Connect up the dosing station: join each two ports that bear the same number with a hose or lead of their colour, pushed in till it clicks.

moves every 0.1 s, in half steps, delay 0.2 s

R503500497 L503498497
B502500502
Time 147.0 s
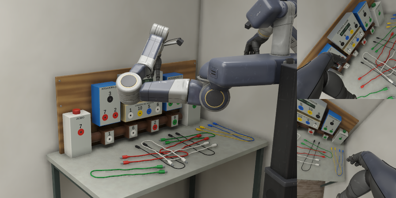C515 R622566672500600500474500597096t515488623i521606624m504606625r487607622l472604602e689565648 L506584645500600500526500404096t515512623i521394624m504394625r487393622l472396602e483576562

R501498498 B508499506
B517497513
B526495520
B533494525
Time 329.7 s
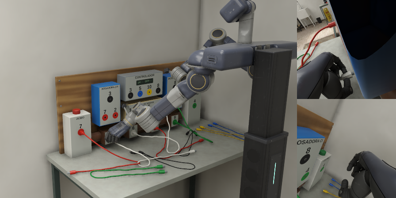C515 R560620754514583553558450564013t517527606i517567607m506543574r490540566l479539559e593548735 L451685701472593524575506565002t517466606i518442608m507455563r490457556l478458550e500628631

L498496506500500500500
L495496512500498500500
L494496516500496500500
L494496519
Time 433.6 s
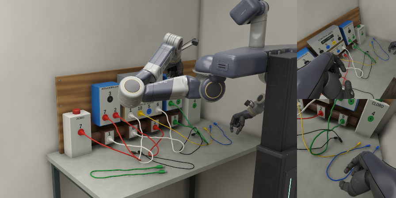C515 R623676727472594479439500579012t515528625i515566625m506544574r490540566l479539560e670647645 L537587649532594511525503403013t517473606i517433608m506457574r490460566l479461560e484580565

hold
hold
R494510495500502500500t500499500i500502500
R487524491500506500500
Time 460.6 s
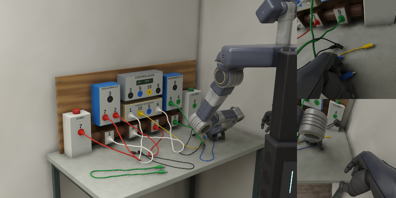C515 R659665710467594507476484596013t514527625i515567626m506544575r490540566l479539560e699642609 L599695746510594533596500472020t517477606i517429607m506457574r490460566l478461560e564644668

Lt500500501i500500502m500500501r500500501l500500501
Lt500503503i499500505l500500502
Lt500503501i500500502r500500501l500500501
Lt502486494i503515492m500500498r500499498l500500498
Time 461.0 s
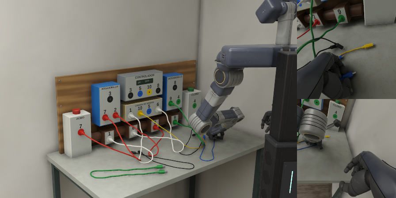C515 R659665710467594507476484596013t514527625i515567626m506544575r490540566l479539560e699642609 L599696746510594533596500472006t517469605i519439605m506457573r490460565l479461559e564644668

L501500498t503475486i505524483m500500497r500500497
Lt503475486i503522485m500500497r500500497l501500497
Lt503476485i502523483m500500497r500500497
Lt504474484i505525481m500500497r500500497l501499498
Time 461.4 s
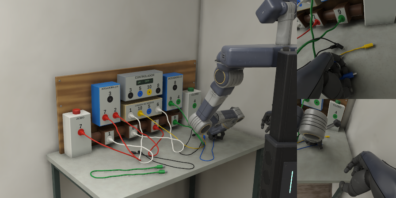C515 R659665710467594507476484596013t514527625i515567626m506544575r490540566l479539560e699642609 L599696746510594533596500472002t518466605i521443606m506457571r490460564l479461557e564644668

Lt504475483i506526480m500500497r500500497l500499498
Li506526479m500500497r500500497l500500498
Li507527478m500500497l500500498
Lm500500497r500499497l500499498
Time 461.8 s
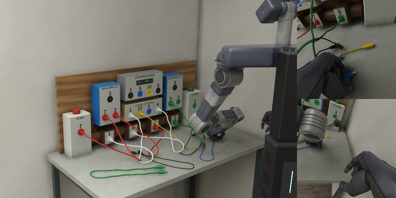C515 R659665710467594507476484596013t514527625i515567626m506544575r490540566l479539560e699642609 L599695746509594533596500472000t518464605i518442607m506457568r490460560l479460555e564644668

hold
Lm500499498l500499498
hold
Lm500499498r499499499l500499499
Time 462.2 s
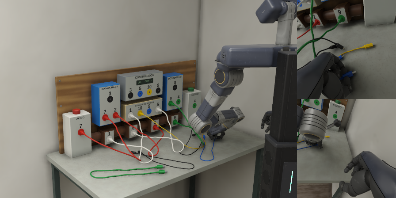C515 R659665710467594507476484596013t514527625i515567626m506544575r490540566l479539560e699642609 L599695746510594533596500472000t518464605i518442607m507456564r490459557l478459551e564644668

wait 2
L500490500i507527477r500498499
L500478500
L498458499e489492507
L495440496e487490510
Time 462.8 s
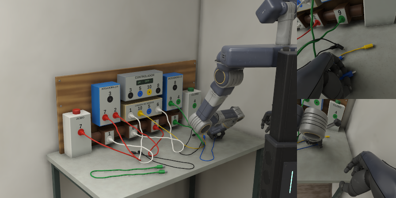C515 R659665710467594507476484596013t514527625i515567626m506544575r490540566l479539560e699642609 L599693746510594533596500472000t518464605i518442607m507455562r490457556l478458551e564643668

L484430491503492500500e486492504
L465430486506482502500e486496498
L437440478510470503500e485500484
L414450471512460505500e484506473
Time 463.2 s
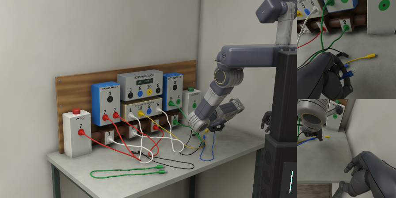C515 R659665710467594507476484596013t514527625i515567626m506544575r490540566l479539560e699642609 L595679744507593536598501478000t518464605i518442607m507455562r490457556l478458551e561642669

L400458467512452508500e485506469
L392462466511450509500e485504471
L390464469505454510500e480498480
L389466473499458510500e493504481
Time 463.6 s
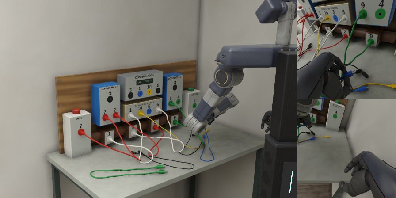C515 R659665710467594507476484596013t514527625i515567626m506544575r490540566l479539560e699642609 L574669738489589543599506512000t518464605i518442607m507455562r490457556l478458551e557643662

L386464479494464510500t502477483i507527476e521516478
L385466481488466508500e537520487
L385468481485468505500e533514505
L385468483486470504500e520502520
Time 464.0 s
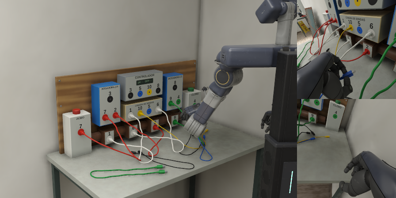C515 R659665710467594507476484596013t514527625i515567626m506544575r490540566l479539560e699642609 L548662733472590534591513539000t518464605i519443607m507455562r490457556l478458551e560645658

L388470489486472504500e502490531
L396474495488474505500e485480540
L411484508492480503500
L426494521494486500500
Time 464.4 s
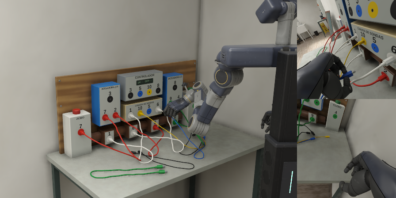C515 R659665710467594507476484596013t514527625i515567626m506544575r490540566l479539560e699642609 L523656730465592517580520556000t517464605i519443607m507455562r490457556l478458551e560644664

L444506531497492500500
L462512536
L478510529
L489506519
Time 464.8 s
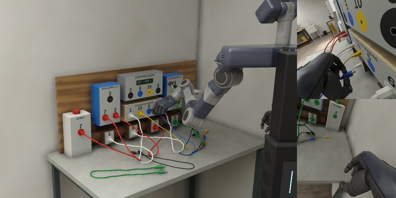C515 R659665710467594507476484596013t514527625i515567626m506544575r490540566l479539560e699642609 L510657736464592512576522561000t517464605i519443607m507455562r490457556l478458551e556638672

hold
L500498500
hold
hold
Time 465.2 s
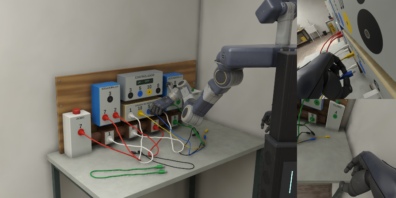C515 R659665710467594507476484596013t514527625i515567626m506544575r490540566l479539560e699642609 L508658739464592512576522561000t517464605i519443607m507455562r490457556l478458551e555637674

hold
hold
Lt503477485i507527476
L504498498
